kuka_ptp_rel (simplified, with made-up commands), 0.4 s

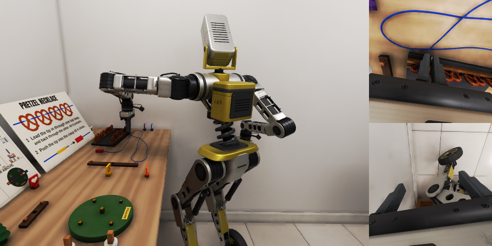R joints -57 0 19 135 15 -80 94, 80 -302 661, 0 -2 -100, -96 30 0, 110. L joints 95 56 -113 93 92 -71 87, 462 316 818, 0 0 -100, -78 63 0, 6. Torso joints 362. Base. Camera -709 678 1208, 80 -53 -27, -54 -84 4

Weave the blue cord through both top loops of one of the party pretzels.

R: PTP_REL {A1 -0.18, A2 0.01, A3 0.11, A4 0.52, A5 0.10, A6 -0.34, A7 0.07}
L: PTP_REL {A1 4.83, A2 0.62, A3 -1.50, A4 6.72, A5 0.71, A6 -2.06, A7 4.45}
L: GRIP(0.0)
SET_torso({t1 -2.4})
